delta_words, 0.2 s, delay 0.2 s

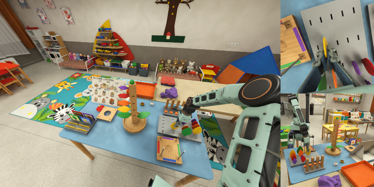R 294 701 426, -16 99 4, 23 0 97, 3. Base. Camera 794, 0 64 77, 100 0 0

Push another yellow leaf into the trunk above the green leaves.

R left 3 up 24 away 1 cw 1 tipleft 1 close 3 B500500500
